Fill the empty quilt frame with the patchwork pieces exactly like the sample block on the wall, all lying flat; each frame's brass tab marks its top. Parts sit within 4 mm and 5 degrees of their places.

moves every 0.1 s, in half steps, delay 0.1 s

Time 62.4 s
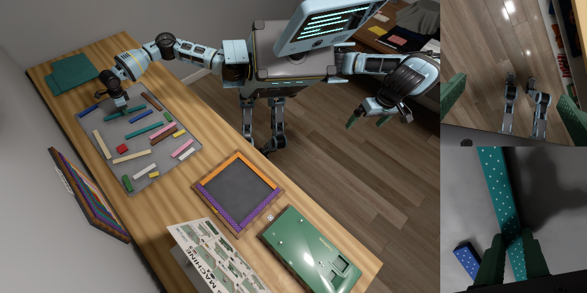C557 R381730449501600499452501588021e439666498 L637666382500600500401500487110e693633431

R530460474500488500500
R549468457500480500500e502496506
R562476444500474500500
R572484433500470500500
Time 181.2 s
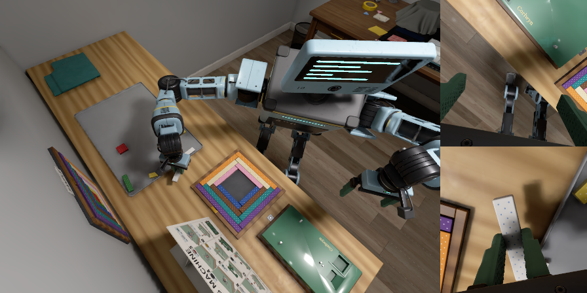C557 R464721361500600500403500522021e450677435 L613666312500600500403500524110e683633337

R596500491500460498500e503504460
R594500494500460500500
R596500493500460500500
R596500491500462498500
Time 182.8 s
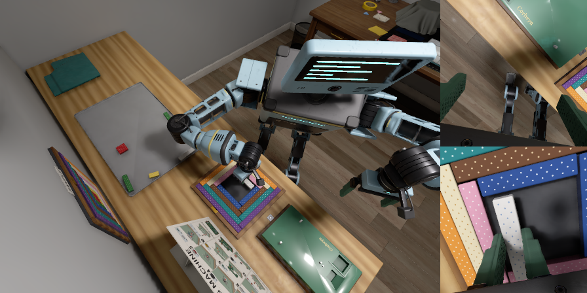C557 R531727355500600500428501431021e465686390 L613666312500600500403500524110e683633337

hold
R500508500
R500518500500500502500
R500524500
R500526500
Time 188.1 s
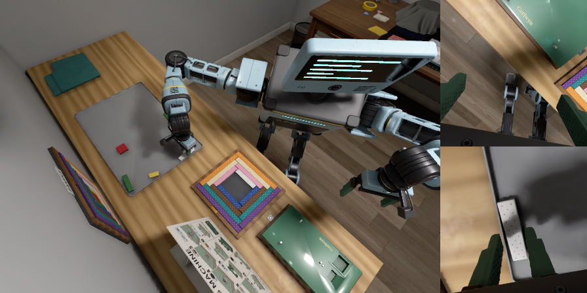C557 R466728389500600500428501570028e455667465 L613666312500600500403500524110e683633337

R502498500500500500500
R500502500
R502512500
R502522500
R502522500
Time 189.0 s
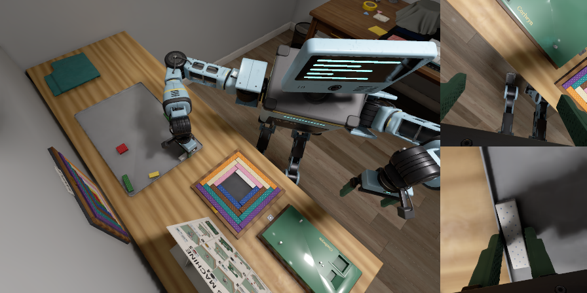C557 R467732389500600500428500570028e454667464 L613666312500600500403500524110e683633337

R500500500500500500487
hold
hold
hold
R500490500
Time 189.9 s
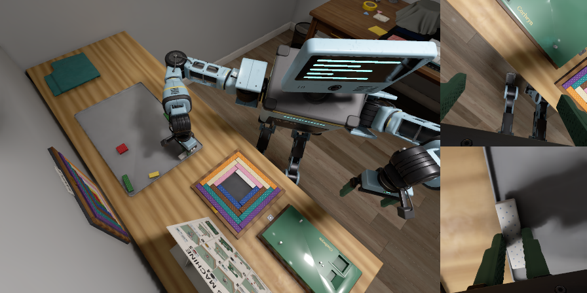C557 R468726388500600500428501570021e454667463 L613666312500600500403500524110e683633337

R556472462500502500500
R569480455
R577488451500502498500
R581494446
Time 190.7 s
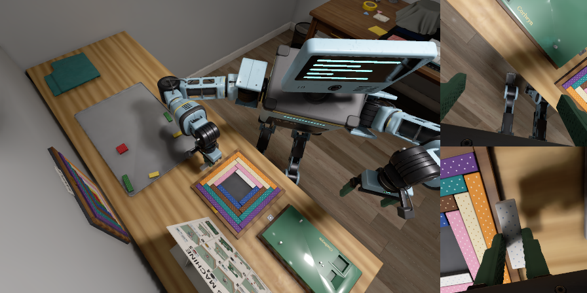C557 R497721368500600500430500571021e451678425 L613666312500600500403500524110e683633337

R581512448500502500500
R575514453e530518406
R560516462
R542516473
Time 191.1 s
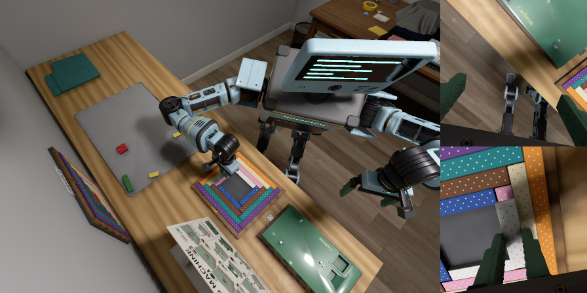C557 R512723359500600500431500572021e455682408 L613666312500600500403500524110e683633337

R525516482
R511510491
R504504498
hold
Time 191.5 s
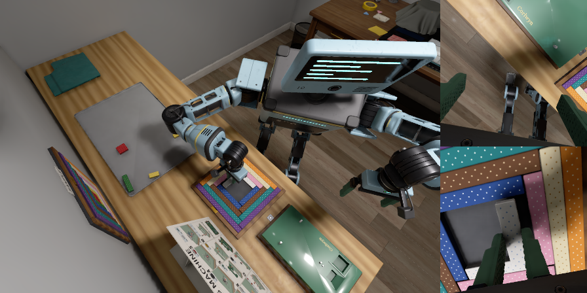C557 R518726354500600500431500572021e459685401 L613666312500600500403500524110e683633337

hold
R500508502
R500518502500498500500
R500524502
R500526500
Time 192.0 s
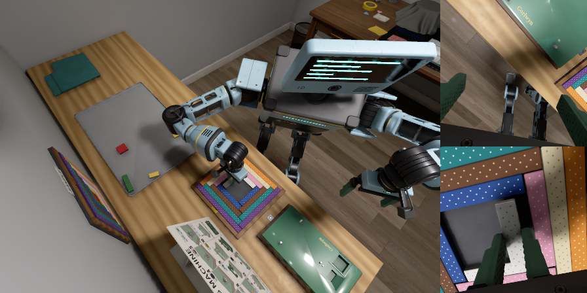C557 R518728355500600500430500572021e459686401 L613666312500600500403500524110e683633337

R500518500
R500506500
hold
hold
R500500500500500500510
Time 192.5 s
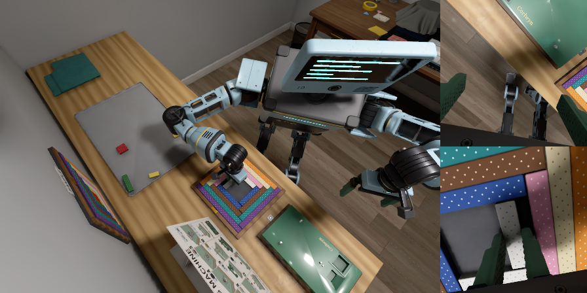C557 R518731355500600500430500571021e459687402 L613666312500600500403500524110e683633337

R500500500500500500507
hold
hold
R500498500506500506500
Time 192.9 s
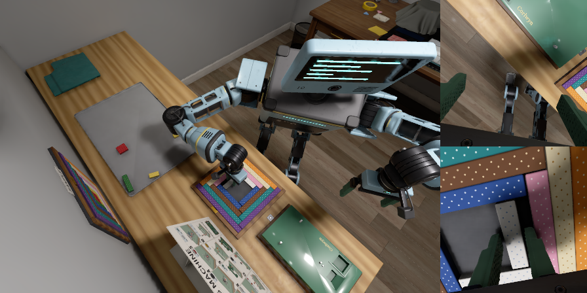C557 R518731355500600500430500571028e459687402 L613666312500600500403500524110e683633337

R500496498517502517500e523490452
R496496502522502523500e523478448
R489498511517502519500
R483500517511500511500e502482494
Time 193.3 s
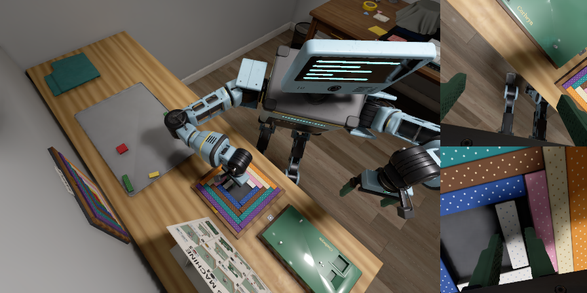C557 R518731355490599510431486571028e462685395 L613666312500600500403500524110e683633337

R487500515e492482507
R493500509e494486506
hold
hold
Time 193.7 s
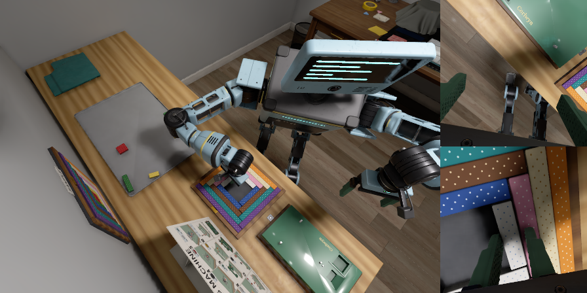C557 R515731358485598514432480571028e462682395 L613666312500600500403500524110e683633337

R500500500
hold
R504494496496500496500
R511482487487500489500
R503474486483496483500
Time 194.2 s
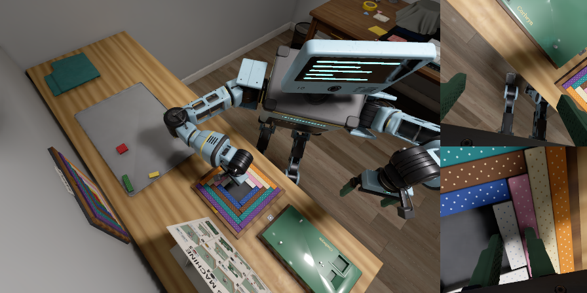C557 R515730357487598513432481571028e461681395 L613666312500600500403500524110e683633337

R481472489483490481500
R454476495487482485500
R428480497491476491500
R410486498496470496500
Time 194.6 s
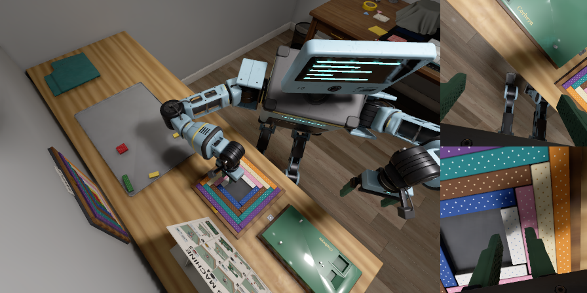C557 R512725355498600501426498567028e456679405 L613666312500600500403500524110e683633337

R400492501500466500500
R392498501500462500500
R392500501500462500500
R392500499500462502500e491488549
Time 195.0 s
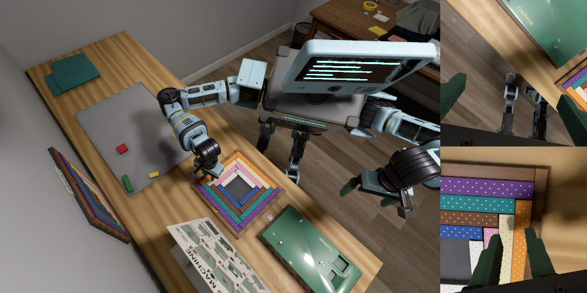C557 R491723355501600500412501547028e451677420 L613666312500600500403500524110e683633337

R392500499500462502500e493486543
R394500499500462502500
R392500501500462502500
R394500501498462502500
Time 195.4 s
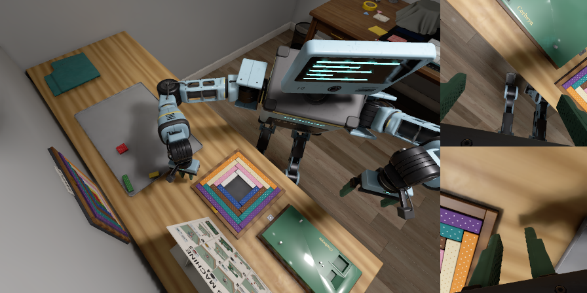C557 R468723355501600500402501521028e450675429 L613666312500600500403500524110e683634337

R394500501498462500500
R394500501500462502500
R394502501500462502500
R394504499500462502500
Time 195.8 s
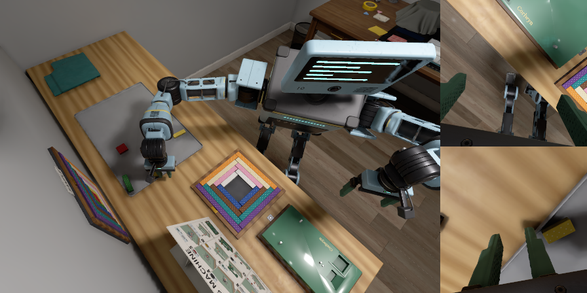C557 R445723356501600500400501493028e450675432 L613666312500600500403500524110e683633337

R394504499500462502500
R394506499500462502500e504496464
R394510499500462502500
R404514499500466502500
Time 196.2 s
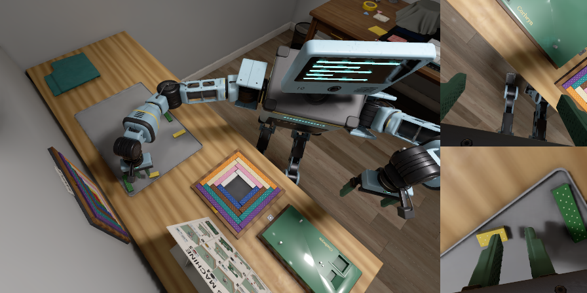C557 R422724356501600500406501466028e450676426 L613666312500600500403500524110e683633337

R420518499500470502500
R444516498500478502500
R468514498500488502500
R486508497500494502500
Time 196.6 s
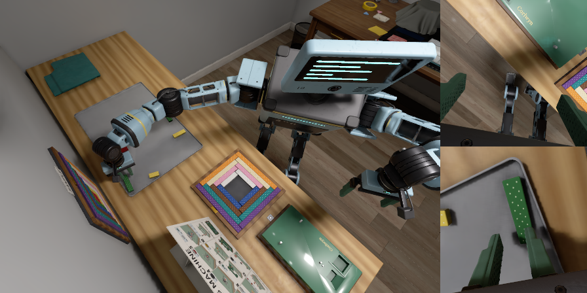C557 R404727357501600500415501447028e452676415 L613666312500600500403500524110e683633337

R494504498
hold
hold
hold
R500512500
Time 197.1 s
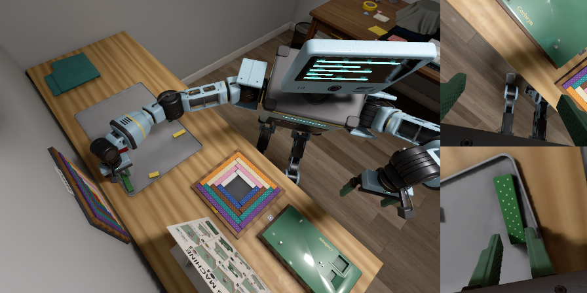C557 R402728356500600500417500445028e453676413 L613666312500600500403500524110e683633337

R500522500
R500526498502500498500
R500522498
R500512500500500500500
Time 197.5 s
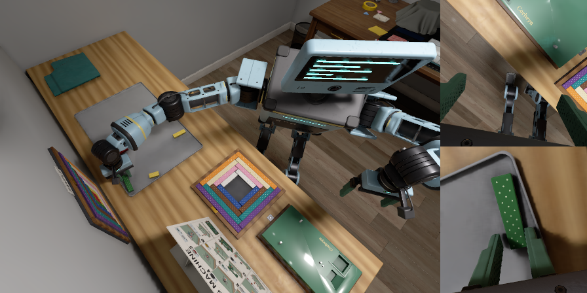C557 R402732356501600501417502445028e454678412 L613666312500600500403500524110e683633337

R500504500
hold
hold
R500500500500500500487
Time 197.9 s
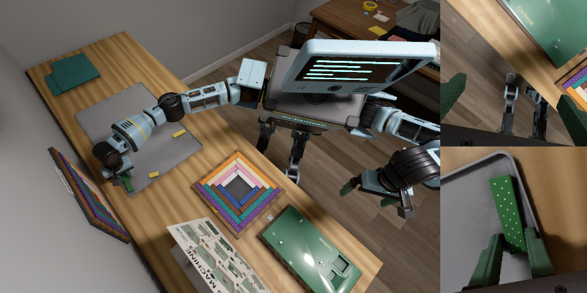C557 R402733356501600501417501445028e454678412 L613666312500600500403500524110e683633337

hold
hold
hold
R500498500
R500484500500500500492
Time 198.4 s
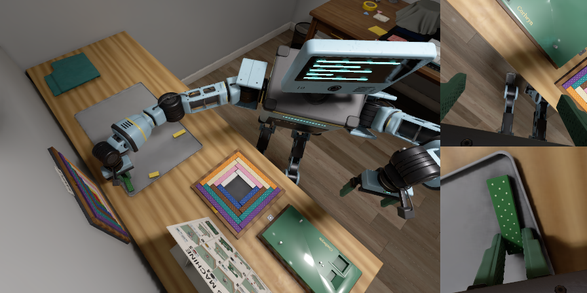C557 R402733356501600501417501445021e454678412 L613666312500600500403500524110e683633337

R504466500
R520458499500498500500
R538460497
R562468496500498500500
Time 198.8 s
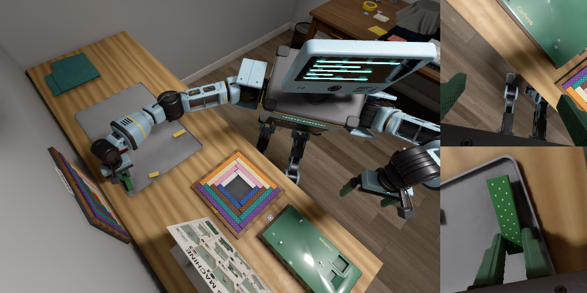C557 R404727356501600501417501444021e453676414 L613666312500600500403500524110e683633337

R582476494500496500500e487490547
R596486493
R604492493500496498500
R608496493500494498500
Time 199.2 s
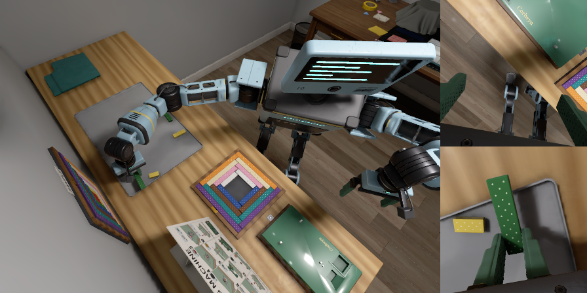C557 R420722355500600501418500442021e451675424 L613666312500600500403500524110e683633337

R608498493500494498500
R608500493500496498500
R608502493500496498500
R608500493500496498500e501498490
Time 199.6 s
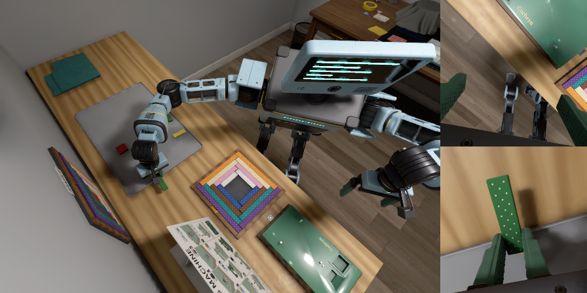C557 R443722353500600501421500439021e450675428 L613666312500600500403500524110e683633337

R608500493500496498500e501494486
R610500493500494498500e504500474
R608500493e506506466
R608500491500496498500
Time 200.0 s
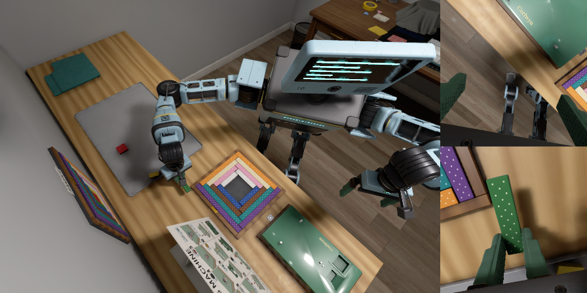C557 R469721351500600500423500436021e451676424 L613666312500600500403500524110e683633337

R608502493500494498500
R608502493500494500500
R606506493500496500500
R606510493500496498500e522506436
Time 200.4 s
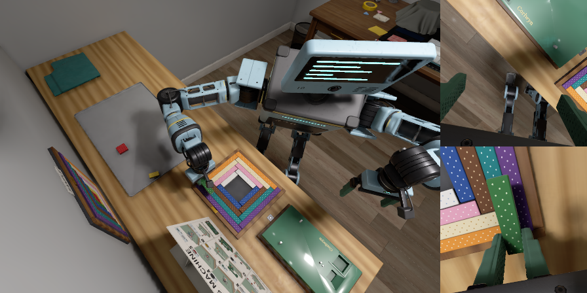C557 R489722350500600500425500434021e452677416 L613666312500600500403500524110e683633337

R606512493500496498500
R590514494500496500500
R570518497
R546516499500498498500
